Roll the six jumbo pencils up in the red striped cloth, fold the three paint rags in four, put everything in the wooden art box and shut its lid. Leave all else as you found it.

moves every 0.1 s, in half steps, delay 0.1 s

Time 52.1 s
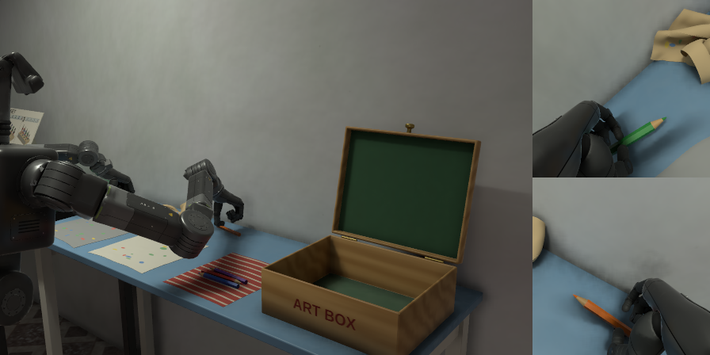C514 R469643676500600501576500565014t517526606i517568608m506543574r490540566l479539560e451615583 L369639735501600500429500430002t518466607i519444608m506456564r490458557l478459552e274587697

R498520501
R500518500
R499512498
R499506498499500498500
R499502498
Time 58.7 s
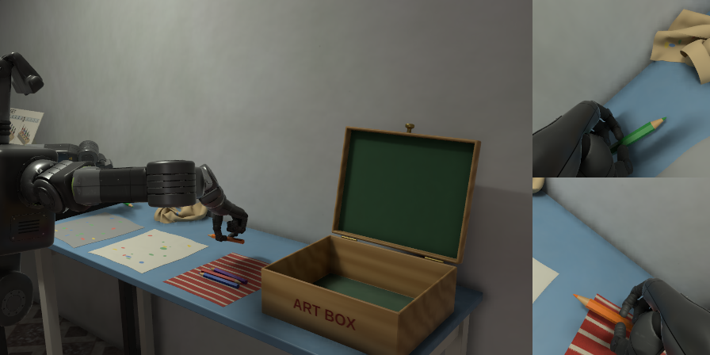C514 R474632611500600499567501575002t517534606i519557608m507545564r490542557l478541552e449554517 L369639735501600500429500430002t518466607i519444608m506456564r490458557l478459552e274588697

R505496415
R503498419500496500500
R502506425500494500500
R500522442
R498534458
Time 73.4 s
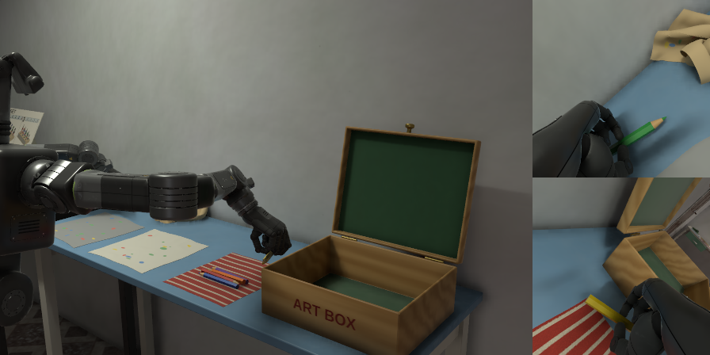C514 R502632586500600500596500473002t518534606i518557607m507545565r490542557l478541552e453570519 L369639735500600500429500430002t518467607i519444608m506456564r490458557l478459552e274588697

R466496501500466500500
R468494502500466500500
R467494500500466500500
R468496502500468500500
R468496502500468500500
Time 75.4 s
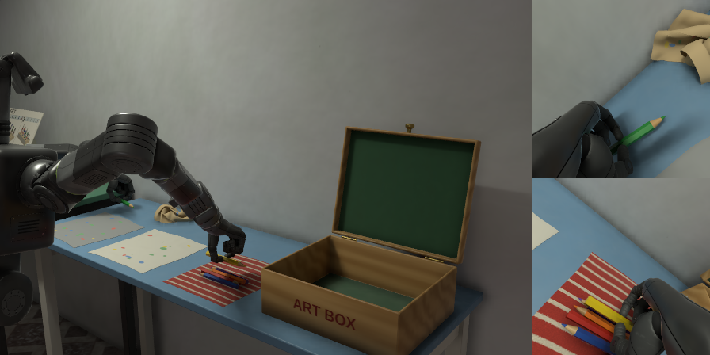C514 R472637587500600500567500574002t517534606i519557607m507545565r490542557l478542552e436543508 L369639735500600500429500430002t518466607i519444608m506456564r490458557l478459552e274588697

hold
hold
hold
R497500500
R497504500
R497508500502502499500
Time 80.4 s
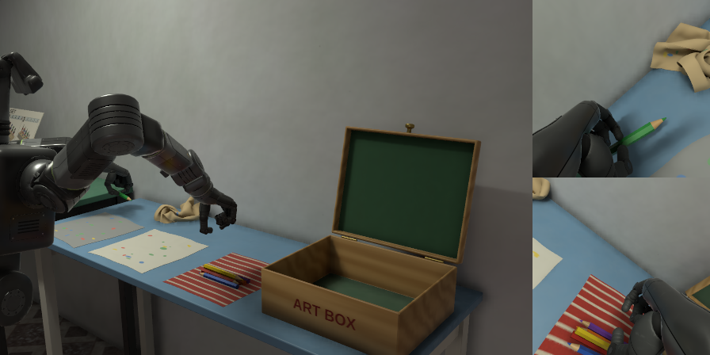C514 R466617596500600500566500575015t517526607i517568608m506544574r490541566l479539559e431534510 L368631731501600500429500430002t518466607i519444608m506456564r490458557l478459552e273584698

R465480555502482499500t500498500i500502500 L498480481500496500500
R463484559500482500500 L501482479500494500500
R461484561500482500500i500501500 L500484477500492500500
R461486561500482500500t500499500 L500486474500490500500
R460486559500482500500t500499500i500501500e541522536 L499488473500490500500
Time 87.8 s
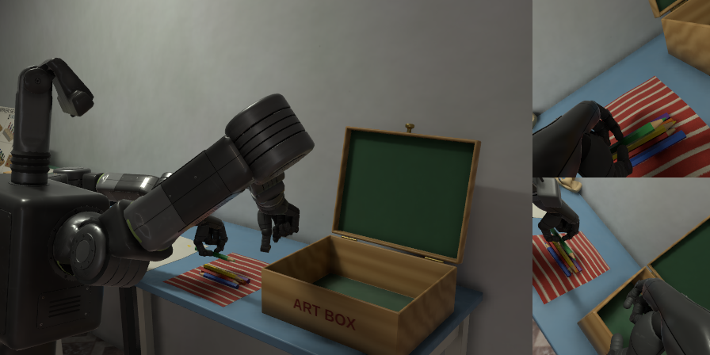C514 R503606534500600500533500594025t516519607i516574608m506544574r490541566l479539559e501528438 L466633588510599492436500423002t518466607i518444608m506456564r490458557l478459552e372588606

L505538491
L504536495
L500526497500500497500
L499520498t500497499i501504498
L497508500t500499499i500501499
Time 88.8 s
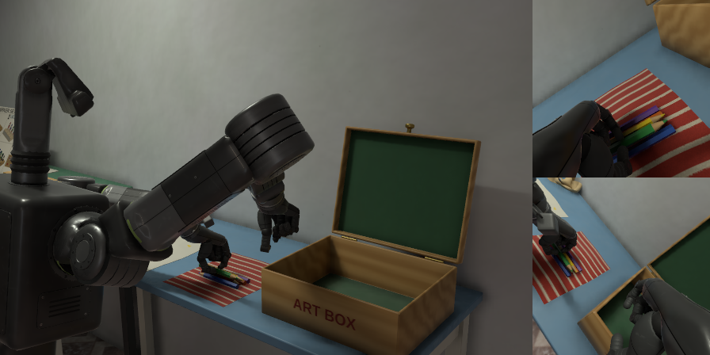C514 R503606534500600500533500594025t516519607i516574608m506544574r490541566l479539559e501528438 L467643586511599492436500423003t517467608i518444608m506456564r490458557l478459552e374594604

Lt500499499
hold
Li500501499
hold
hold
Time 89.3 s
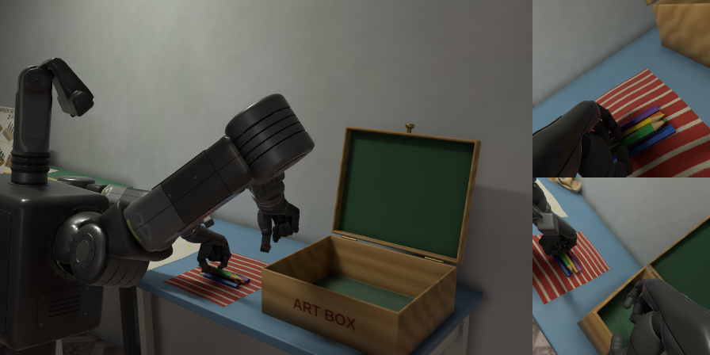C514 R503606534500600500533500594025t516519607i516574608m506544574r490541566l479539559e501528438 L467643586511599492436500423002t517467607i518443608m506456564r490458557l478459552e374594604

hold
Lt500503499i500498499
L497496500i500497499
Lt500508500i499490500m500500502r500500502l500500502
L497494500t500502500i499495500m500501505l500500503
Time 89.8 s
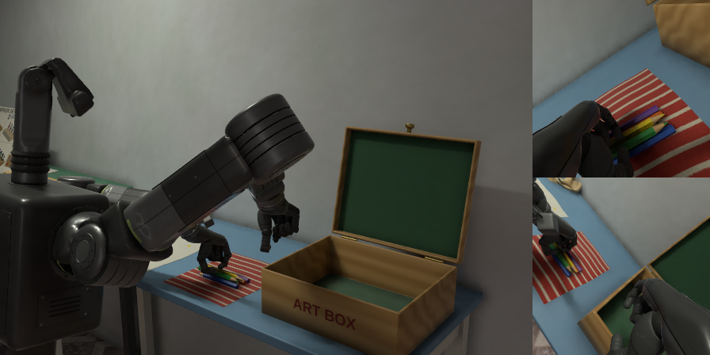C514 R503606534500600500533500594025t516519607i516574608m506544574r490541566l479539559e501528438 L467642586511599492436500423009t517471606i518439607m506456565r490458558l478459553e374594604

L499494498t500503500i499494500m500501507r500502506l500500503
L499490498i499496500m500500506l501502503
L499484498m500500504r500501504l501502503
L498476501i500499500r500500502l501501503
L498468501m500500502r500500502
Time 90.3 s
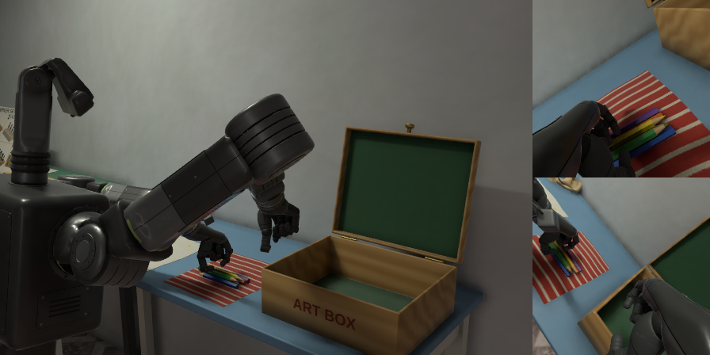C514 R503606534500600500533500594025t516519607i516574608m506544574r490541566l479539559e501528438 L467640586511599492436500423014t517474606i517432608m506457573r490460564l479461558e374593604

L496460501r500500502
L488452501l500500501
L481446505
L469448509
L462452510
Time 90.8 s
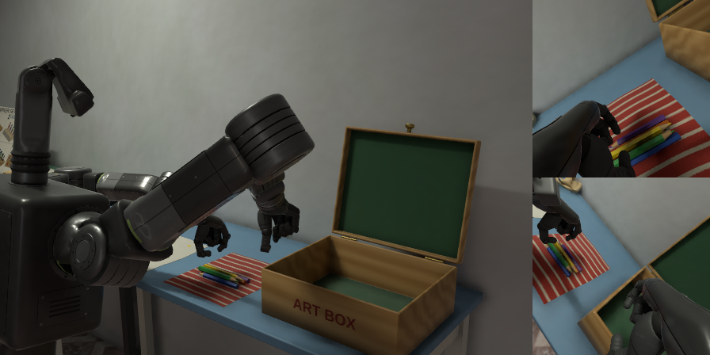C514 R503606534500600500533500594025t516519607i516574608m506544574r490541566l479539559e501528438 L464629587511599492436501423014t517474606i517432608m506457574r490460566l478461560e371587606

L465466510
L475480507
L485492504
hold
hold
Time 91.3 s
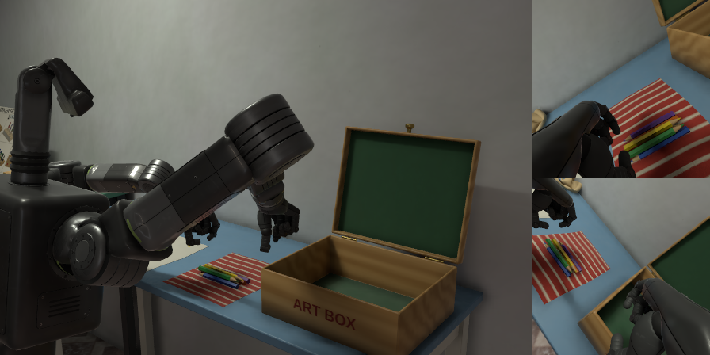C514 R503606534500600500533500594025t516519607i516574608m506544574r490541566l479539559e501528438 L459624588511599492436500423014t517474606i517432608m506457574r490460566l478461560e366584607

hold
Lt500500501i499499502
Lt501506509i498491511
Lt500519517i497477517
Lt499531515i499470513
Lt500530507i500477505
Lt498518500i501486498
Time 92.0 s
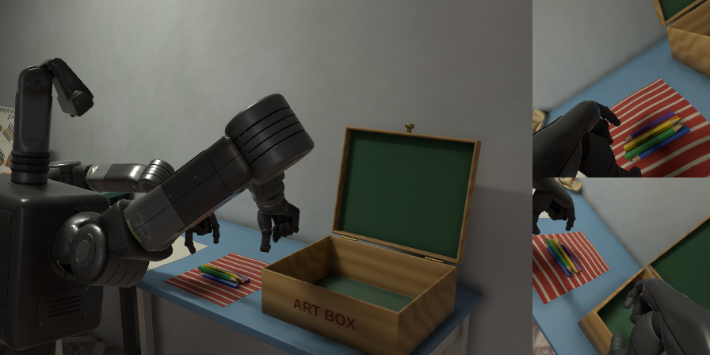C514 R503606534500600500533500594025t516519607i516574608m506544574r490541566l479539559e501528438 L459624588511599492436500423054t517499624i514403625m506457574r490460566l478461560e366584607

Lt498508498
Lt498503499
Li500496499
hold
Rt500499502i499502503
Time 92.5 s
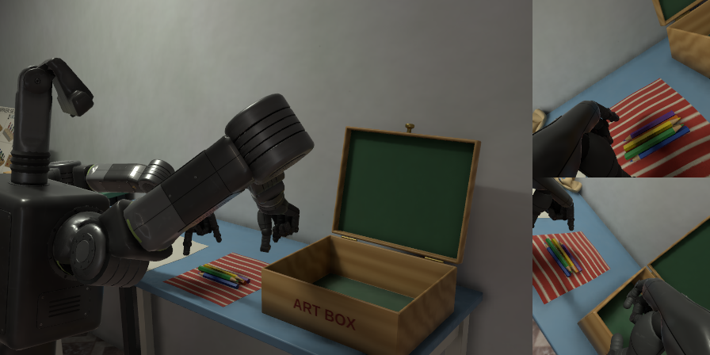C514 R503606534500600500533500594025t516519607i516574608m506544574r490541566l479539559e501528438 L459624588511599492436500423071t515512623i515396624m506457574r490460566l478461560e366584607

Rt501494510i498509511
Rt503483516i499521516
Rt501474514i500526511
Rt499476506i501516504
Rt498487500i501508499
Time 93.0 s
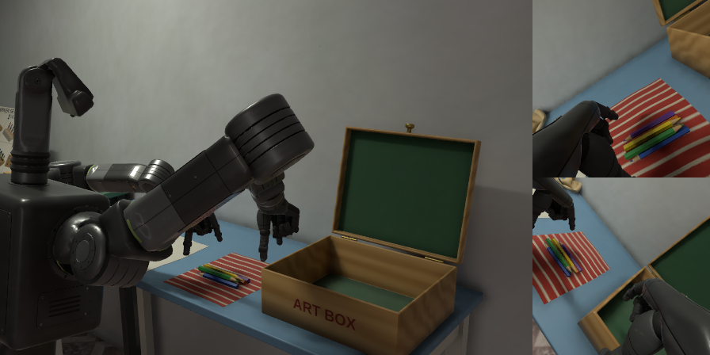C514 R503606534500600500533500594066t518493624i515603624m506544574r490541566l479539559e501528438 L459624588511599492436500423072t515512623i515394624m506457574r490460566l478461560e366584607

Rt497495498
Rt498498499
hold
hold
R490498503500498500500t500501501i499500500 L494498499501504502500t500499500i500501500
R482500509t500504502i500497501 L492498499501506502500t500497501i500503501
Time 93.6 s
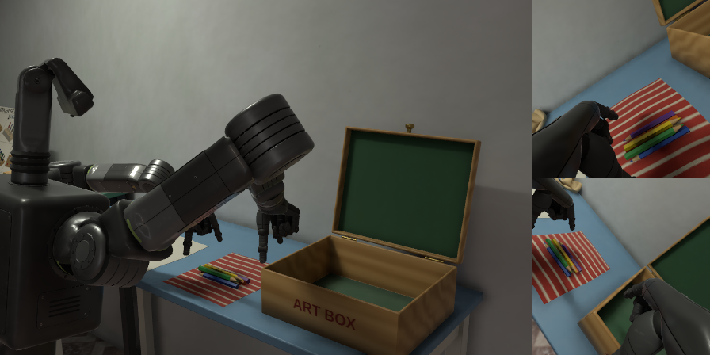C514 R503606534500600500533500594071t515488623i515604624m506544574r490541566l479539559e501528438 L459624588510599492436500423072t515512623i515394624m506457574r490460566l478461560e366584607

R471502515500494500500 L488500497501510502500
R465502520500492500500t500501501e504496528 L482502496501512502500t500496501i500504501
R460502524500492500500t500504500i500496500e507498528 L481502495504512502500i500503501
R459502522500492500500t500506501i500497501e511506530 L481502495504512502500t500496501i500504501
R459504522500492500500t500502501i500499500e514512527 L482502496502514503500t500496501i500505501m500500499r500500499
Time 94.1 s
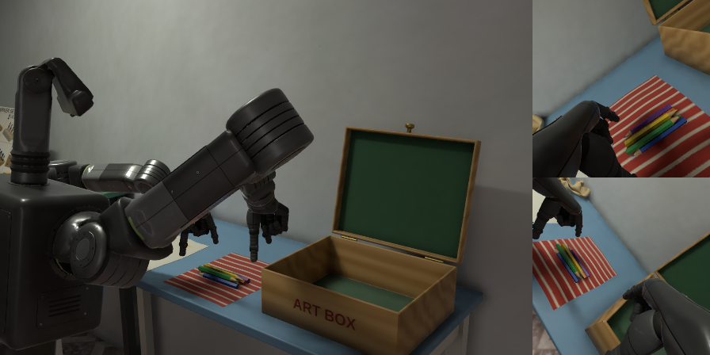C514 R495606539500600500528500596064t515492624i515599626m506544574r490541566l479539559e502527445 L456625588508599493429501429064t515507624i515399625m506456574r490460566l478461560e362584608

R462504522502492499500t500505500i500496500e517518528 L480502498502514503500t500494501i500507501m500500497r500500497l500500498
R462506522500492500500t500507500i500495500e518520529 L482502496504514502500t500497500i500502500m499500500r500501500l501500500
R463506521500492500500t500507499i500495499e518518529 L481500495503514500500t500499500i500501500m500500501r500500501
R465512520500494500500t500501499e513512533 L481502495501514502500t500502499i500499499l500500501
R468514520500494500500t500503500e513514536 L482502494502512503500t500498499i500503499
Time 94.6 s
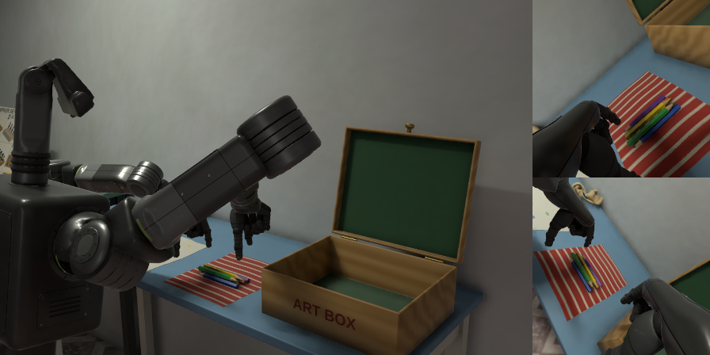C514 R487608544500600499522500598051t515502625i515591628m506544574r490541566l479539559e505530450 L452626587506600495422501437056t515502625i515405626m506457574r490460565l479461559e358584608

R469520519t500504500e515522536 L482504496502512503500
R472522519i500498499e520530535 L484502495504514502500t500496500i500505500
R472526517503498500500t500504500i500497500e520536535 L482502496504514502500t500494500
R472528517503496500500t500504500i500496500e519534534 L481500495502514503500i500506501m500500499r500500499
R475530514t500504500i500495500e513528536 L482502494501512502500t500498500i500502500m500500501r500500501
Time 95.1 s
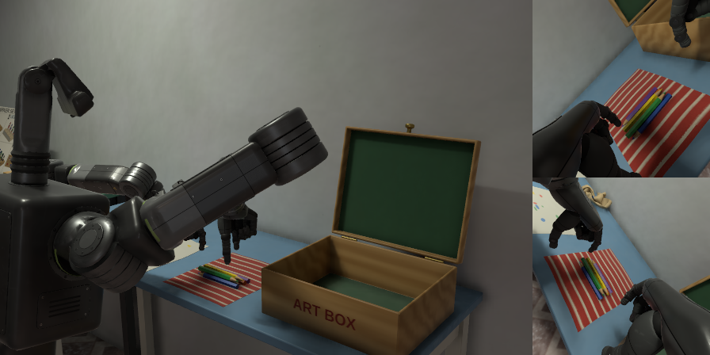C514 R479614549500600500518500598044t515507625i515588626m506544574r490541566l479539559e510537461 L447627586503600497415501448048t515497624i515411625m506456574r490460566l478461560e352583609

R478532514500498500500t500503500e506522541 L484502495501512502500t500495500i500504500r500500501
R481534515500498500500t500503500i500495500 L482502496504514502500t500499500i500499500m500500501
R484536512500498500500t500506500i500495500 L481502495504514502500t500494500i500504500m500500498r500500498l501500499
R489538509t500503500i500495500 L482506494504512502500t500498500i500502500m500500499r500500499l501500500
R492538506t500505500i500495500 L485512494501512502500t500493500i500506500
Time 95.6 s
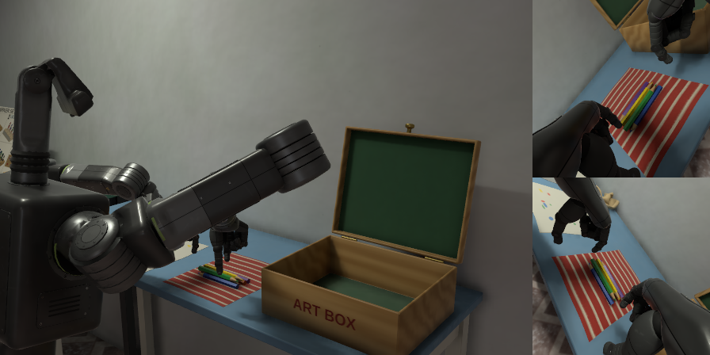C514 R475622553500600500516500599035t515512625i515581625m506544574r490541566l479539559e511541469 L443628585501600499410500457043t515493624i515414626m506456574r490460566l478461559e348583608

R494540505i500495500 L489520493501510502500t500496500m500500501r500500501
R498540504t500506500i500495500 L491526495500506500500t500494500i500506500
R500538503t500504500i500495500 L492528493500504500500t500491500i500510500
R498532501t500504500i500495500 L495526494500504500500t500490500i500507500
R497524500t500504500 L496520495t500492500i500506500
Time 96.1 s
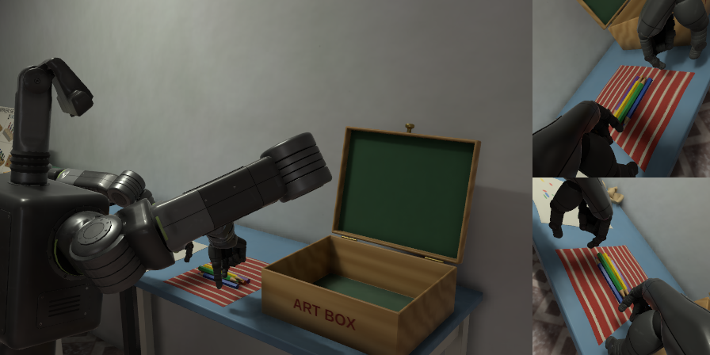C514 R474634554500600500516500599024t515519625i516573626m506544574r490541566l479539559e513548475 L440634584500600500407500464026t515482624i515426626m506456574r490460566l479461559e345586608

R499518498t500505500 L496516495t500497500i500504500
R500508500t500504499i500496499 Lt500501500
Rt500502500i499499500 Lt500496499i500507499m500500498r500500498l500500499
Rt500503499i500497499 Lt500498500i500501500m499500500r500500499l500500501
Rt499500500i499501500 Lm500500501r500500501l500500501
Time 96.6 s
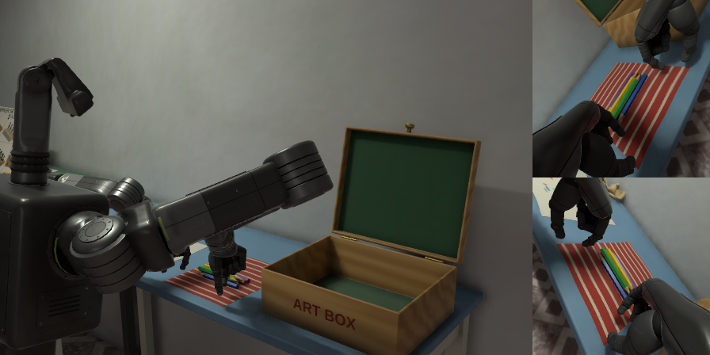C514 R474637555500600500516500599017t515525624i516569625m506544574r490541566l479539559e513550476 L440637583500600500406500465018t515477624i515431626m506457574r490460566l479461559e345588608

Rt500499500 Lm500500501r500500501
R499500498 L500500500
R499506498 L500506500
R499512498 L502514499
R500518500 L500520497
R500520500 L500522497
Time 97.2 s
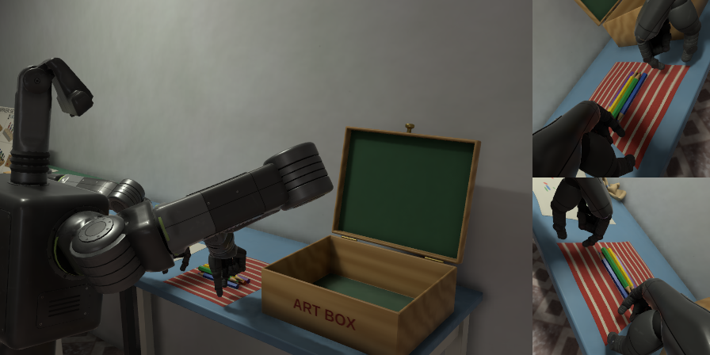C514 R473638555500600500516500599018t515524624i515570625m506544574r490541566l479539559e514551477 L440638584500600500406500465017t515476624i516431626m506457574r490460566l479461560e345588608

R500520500 L500520500
R500516500 L500516500
R500512500 L499512498
R499506498 L500506497
hold
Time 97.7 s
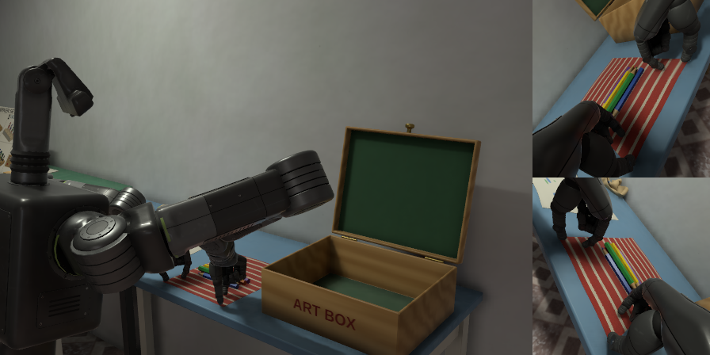C514 R474643555500600500516500599018t515524624i515570625m506544574r490541566l479539559e514555478 L440643584500600500406500465017t515476624i516431626m506457574r490460566l479461560e345591607

hold
hold
R500500500 L499500498
R500502500 L499502498
R499504498 L499504498
R499504498 L497504500
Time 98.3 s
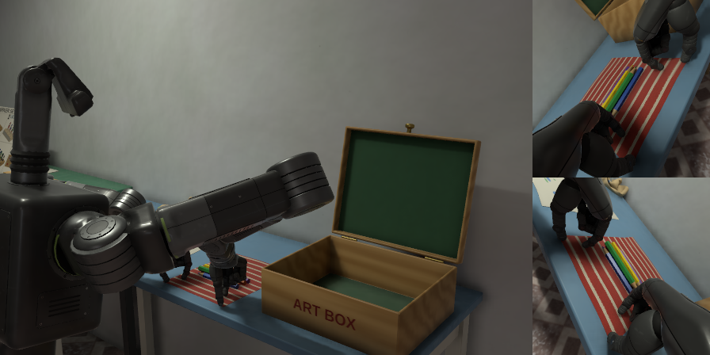C514 R474644555500600500516500599017t515524624i515570625m506544574r490541566l479539559e514556479 L441644583500600500406500465017t515476624i516431626m506457574r490460566l479461560e345592607

R499504498t500501500 L497506500i499499500
R499506498500498500500t500505499i501495499m500500499r500500499l500501499
R500504497t500507499i501493499m500500497r500500497l501500497 L499504498
Ri501494499l501500497
Rm500500497r500500497l501500497
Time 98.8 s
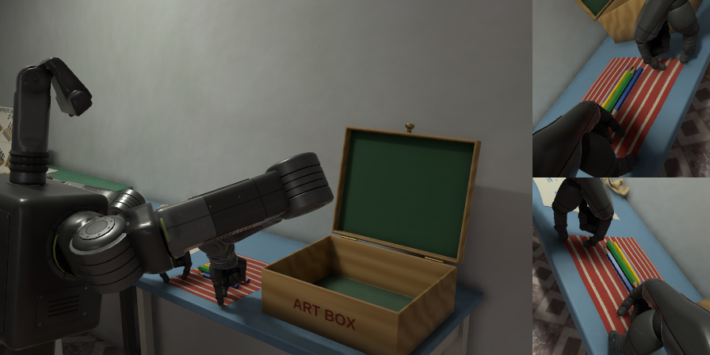C514 R474644555500600500516500599012t515528623i516565624m506544572r490541564l479539557e514556479 L441644583500600500406500465017t515475624i515431626m506457574r490460566l479461560e345592607

R499502498t500500501i499501500m500500497r500500497 Li500499500
Rt500498501r500501498l500501499
Rm501500500r500501500l500501500 Lt500501500
Ri500501501r500500501l500500501
Rm500500502r500500502l500500502 Lt500498500i500501500
Rm499500502 L497504500t501490498i501509498m500500499r500500499l500500499
Rt500497500i500501500m499500502r500500502l500500502 Lt502479494i503520494m500500497r500500497l500500497
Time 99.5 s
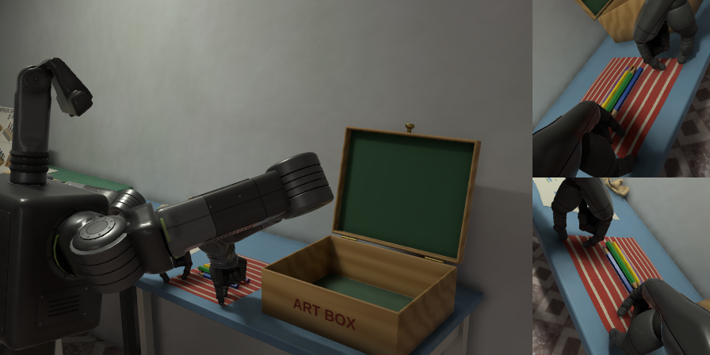C514 R474644555500600500516500599010t515529624i515566625m507543570r490541562l479540556e514556479 L441644583500600500406500465016t515475624i515432625m506457574r490460566l479461560e345592607

Rm500499503r500499503l500499503 Lt503473490i504526490m500500497l501500497
Rt500499501i500500501m500500504 Lt502480493i503518493m500500497r500500497
Rt501508499i501493499m500501502r500500501l500500501 Lt501488496i501510496m500500497r500500497l501499497
Rt502518495i503483495m500501498r500500497l501501498 L499500498t501491497i501508497m500500497r500500497
Rt502524492i503477491m500500497 L499504498t500497500i500503500m500500497r500500497l500500498
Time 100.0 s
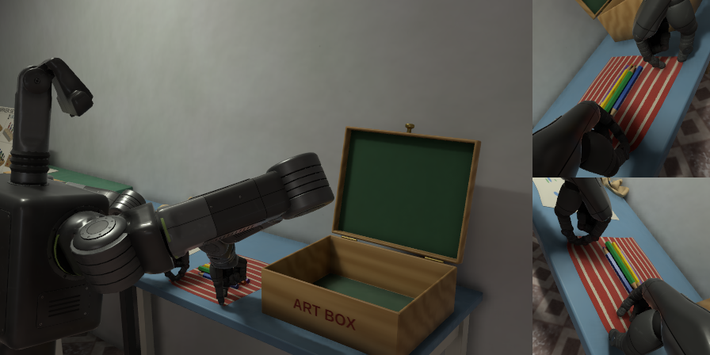C514 R474644555500600500516500599009t515530624i516565625m506543574r490540566l478539559e514556479 L440645584500600500406500465000t516457620i518449621m506457570r490460562l479460556e345592607

R499502498t501511496i501489496m500500497r500500497l501501497 L499506498t500500501i500500501m500500497r500500497l500500498
R499500498t500501500i500499500m500500497r500500497 L499506498t500502501i499499501m500500497l500500498
R499502498t500498501i500502501m500500497l500500498 Lt500503502i499498502m500500497r500499498l500499498
Rt500497502i500503502m500500497r500500497l500500498 L499506498t500504502i499497502m500499498
R500504500t499496502i499504502m500500497l500500498 L497506500t500505502i499496502m500499501r499498500l500499500
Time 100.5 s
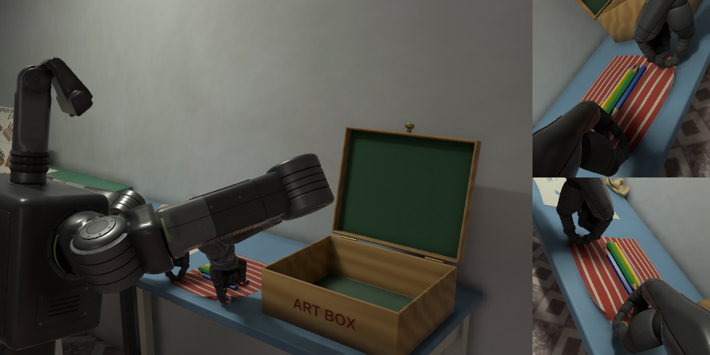C514 R473645555500600500516500599000t516542621i517554622m506544569r490540561l479540555e514556479 L441645584500600500406500465000t515459621i517447623m506456565r490460558l479460553e345592607

Rt500495502i499504502r500501499l500501498 L497506500m500500503r499499502l500500502
Rl500500499 Li499496502m500500502r500500502
R500504497t500494502i499505502m500500502r499501501l500500501 L497504500t500505502i499494502m500501503r500500502l501501502
Rt500492502i499507502m500498504r500500502 Lt500508502i499492502m500501505r500501505l501502503
R500502497t499490502i498509502m500500507r500499506l500499505 Lt500509502i499490502m500499504l500501502
